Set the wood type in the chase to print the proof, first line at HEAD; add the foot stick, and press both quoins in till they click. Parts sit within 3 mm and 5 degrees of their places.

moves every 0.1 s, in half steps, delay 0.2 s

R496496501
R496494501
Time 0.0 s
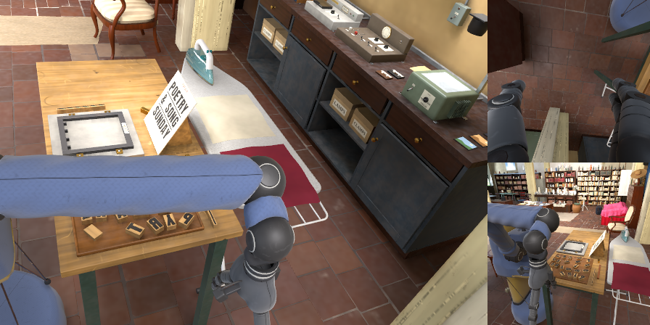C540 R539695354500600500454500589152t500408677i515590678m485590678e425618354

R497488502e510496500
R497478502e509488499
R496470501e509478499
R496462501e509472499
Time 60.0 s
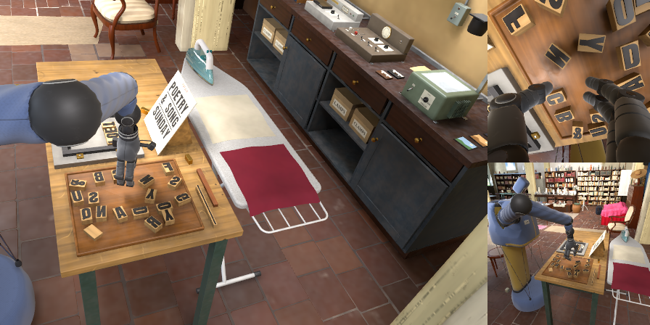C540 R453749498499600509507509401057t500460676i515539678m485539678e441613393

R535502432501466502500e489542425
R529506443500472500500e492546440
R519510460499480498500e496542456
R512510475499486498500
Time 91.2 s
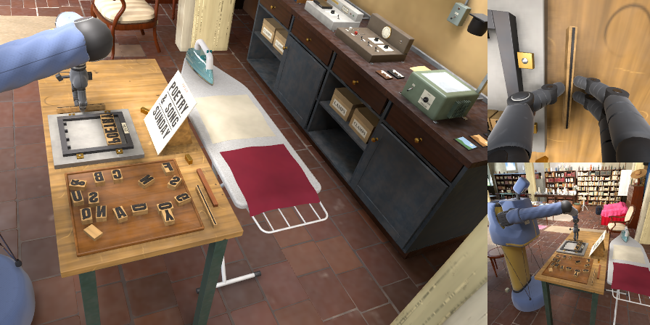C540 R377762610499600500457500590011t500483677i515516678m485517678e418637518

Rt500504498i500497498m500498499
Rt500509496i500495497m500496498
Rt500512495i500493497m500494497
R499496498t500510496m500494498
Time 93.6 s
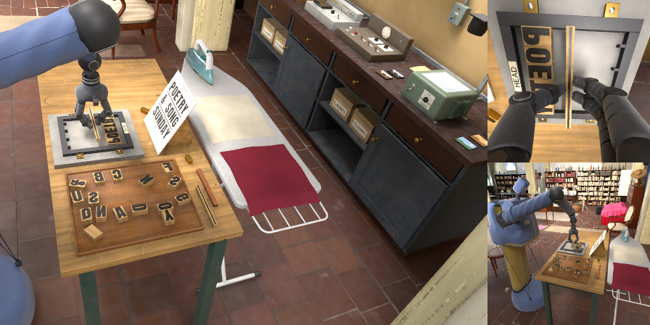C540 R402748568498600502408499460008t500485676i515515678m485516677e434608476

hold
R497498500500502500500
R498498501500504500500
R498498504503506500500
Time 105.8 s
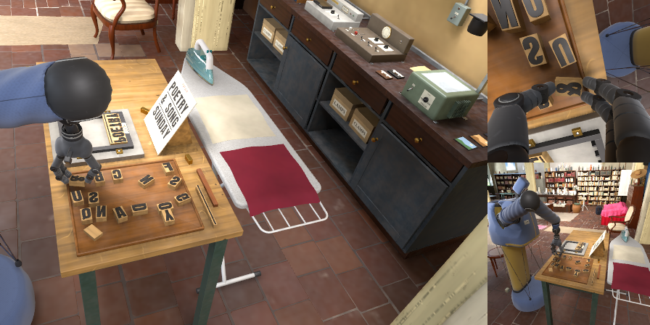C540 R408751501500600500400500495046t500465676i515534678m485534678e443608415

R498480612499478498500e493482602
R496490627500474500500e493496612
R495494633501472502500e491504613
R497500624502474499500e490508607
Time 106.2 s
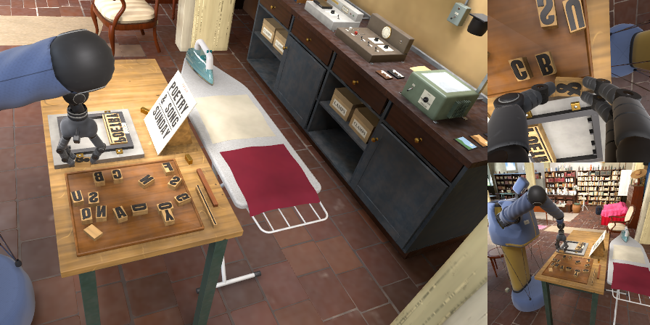C540 R408747525500600499402500478046t500465676i515534678m485534678e441604436

R497502617502476499500e488512601
R495506594502482499500e489516581
R498506563502488499500e493510549
R497504534503492500500
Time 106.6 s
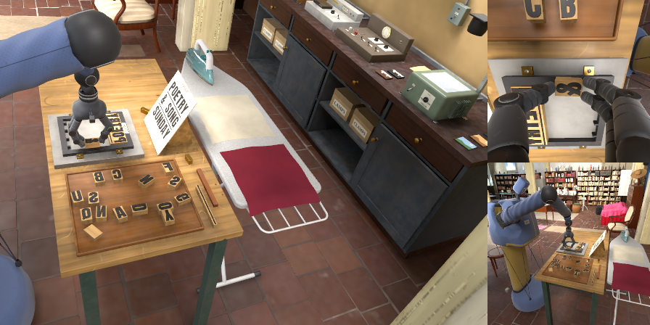C540 R408748546500600499407499464046t500465676i515534678m485534678e439605459

hold
R498500501502500499500
hold
hold
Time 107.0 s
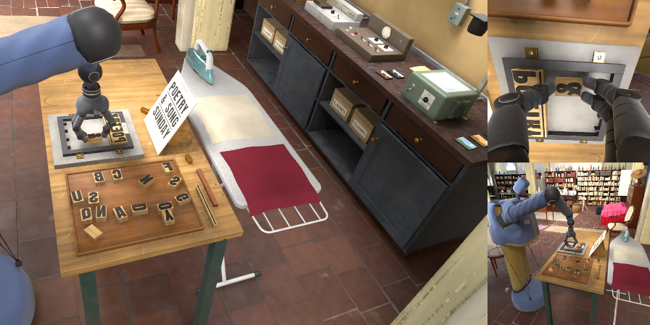C540 R408749550500600500408500461046t500465676i515534678m485534678e438606462

hold
R497504502501502502500
R497514502502502503500
R497520502502502503500
R497522502
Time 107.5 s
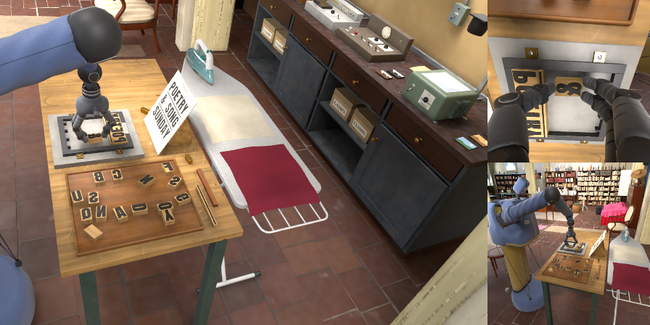C540 R408751550499600501408499462046t500465676i515534678m485534678e439608461

R498518501
R498512501
R497504500
R497500500
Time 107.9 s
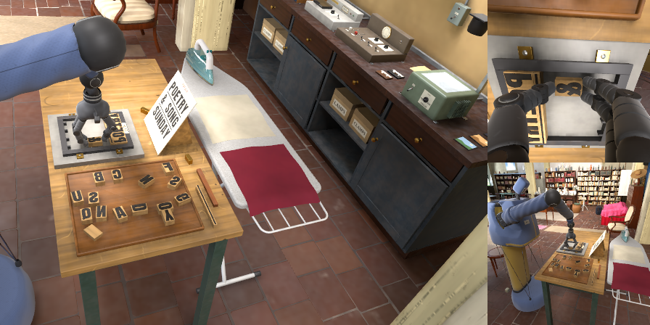C540 R408755551498600501407498462046t500465676i515534678m485534678e440611462

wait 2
Rt500505499i500497500m500496499
Rt500499500i500499500m500499500
Rt500498500i500501500m500502500
Rt500498500i500503500m500503500
Rt500499500
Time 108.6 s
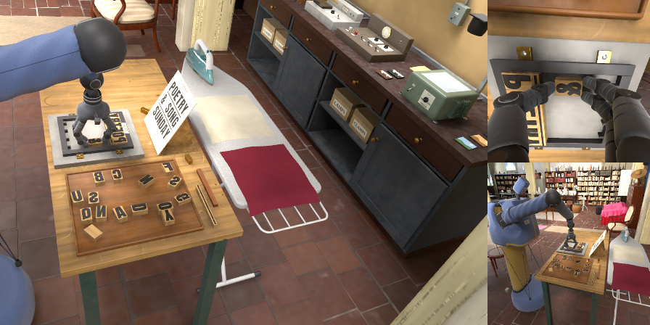C540 R408755550498600501407498462049t500463676i515534678m485535678e440612462

hold
R496494501
R496486501t500499500
R499476498500498500500
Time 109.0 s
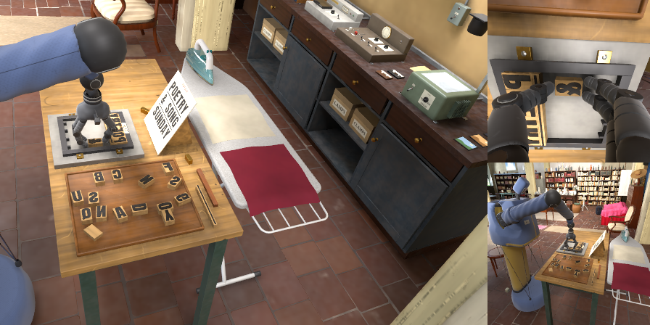C540 R408755550498600501408498462052t500462676i515537678m485537678e440611462

R499468496500496500500
R501470484500490500500e495474479
R505478469499480498500
R510486449499468498500
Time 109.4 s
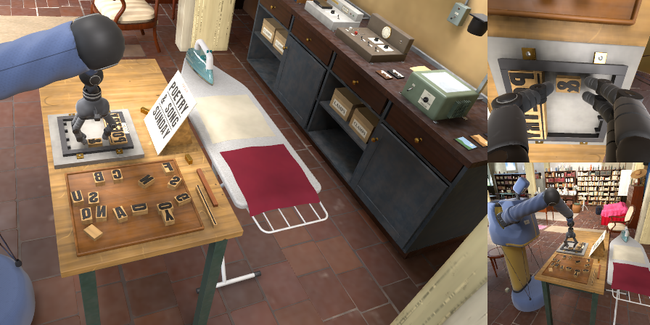C540 R408749548498600501410499457053t500462676i515537678m485537678e439607459

R515494431500458500500
R521498412500448500500e505482421
R526498394499436498500e502478408
R528498383499428498500e501480397
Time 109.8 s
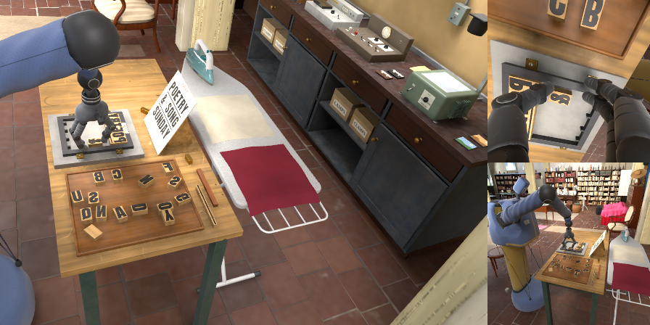C540 R412749531498600501430499429053t500462676i515537678m485537678e440602446

R530496379499426498500e500482388
R529498377499424498500e495486384
R528498380499424498500e489490383
R528498380499426498500e485494381
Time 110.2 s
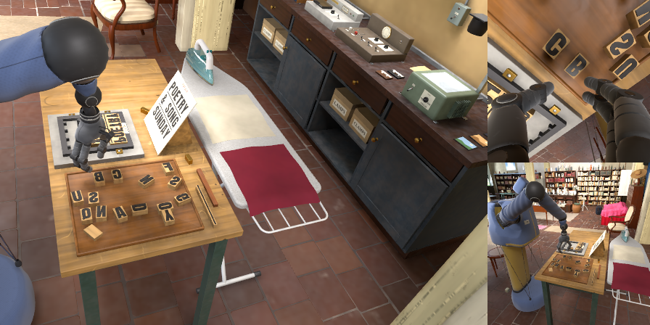C540 R419749504499600500478500402053t500462676i515537678m485537678e439598422

R529496382499428498500e480496380
R529498384499430498500e477502380
R529498387499430498500e471508379
R525498390499432498500e467512379
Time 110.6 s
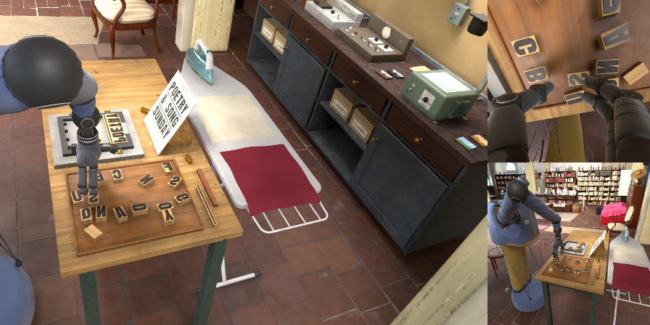C540 R425748482500600501525501403053t500462676i515537678m485537678e434596395

R524498398499436498500e464514389
R523500408499442498500e465522398
R519508426497452500500e480550404
R513518442497462500500e492576413
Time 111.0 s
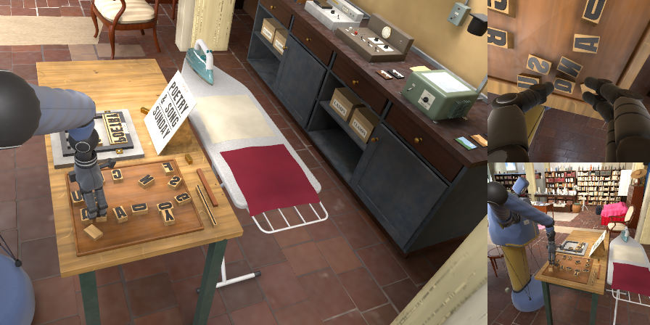C540 R431749457500600501570501429053t500462676i515537678m485537678e426599370

R510520461499476498500e497572436
R507516478499486498500e498548462
R501506492e500526483
R497500500
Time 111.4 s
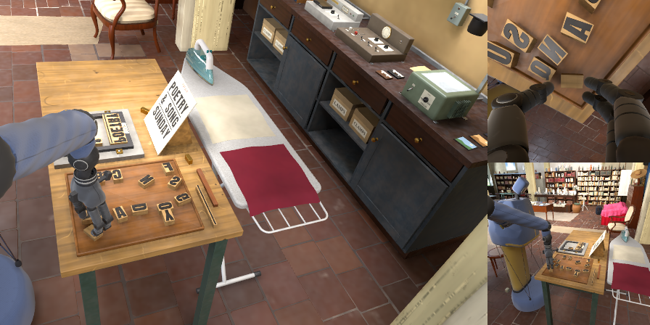C540 R433753449500600501581501441053t500462676i515537678m485537678e424612356

R497498502499500498500
hold
Rt500498500i500502500m500502500
R501496502e500512493
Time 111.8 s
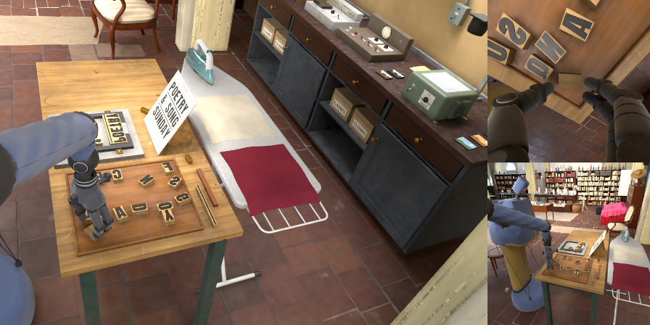C540 R433753449500600500581500442053t500462676i515537678m485537678e424613355

R505498504e503520493
R504508502497498500500e510532493
R501520502e513542491
R497528502500500500500e511552488
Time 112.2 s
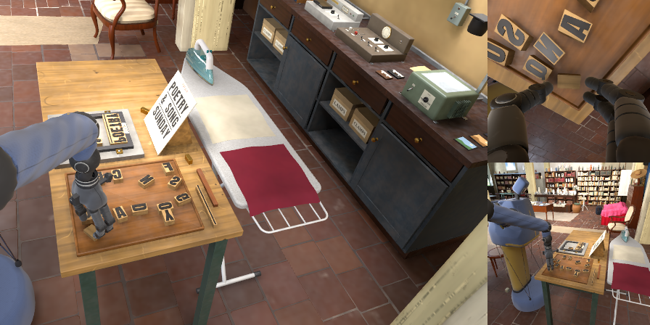C540 R434754449500600500581500442056t500460676i515539678m485539678e425616355

R497530502e510558483
R498522501e507550485
R498514501e504534488
R496506501e500522490
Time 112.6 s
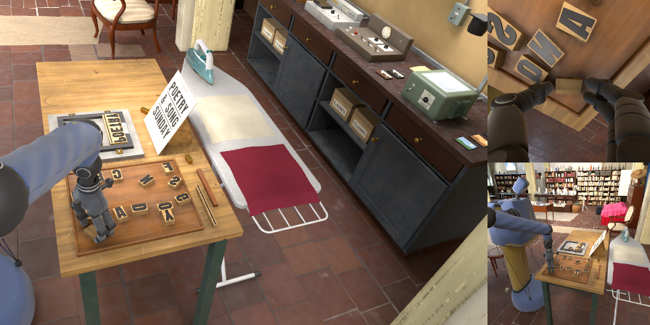C540 R434761449500600500581500442056t500460676i515539678m485539678e428626354

hold
hold
R498498501
Rt500504500i500496500m500496500
Rt500507500i500494500m500494500
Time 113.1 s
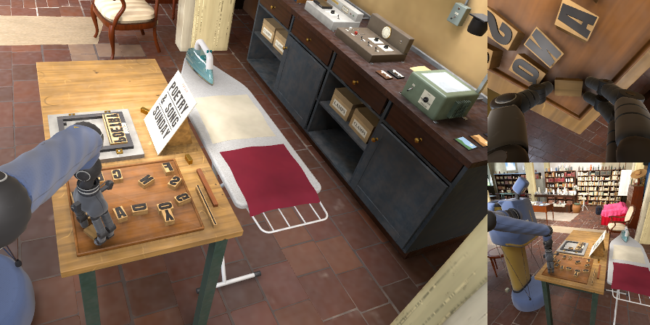C540 R434762449500600500582500442056t500460676i515539678m485539678e428628353

Rt500503500i500498500m500497500
Rt500506499i500495499m500494499
Rt500509498i500492498m500492498
hold
R498496501t500509498i500492499m500492499
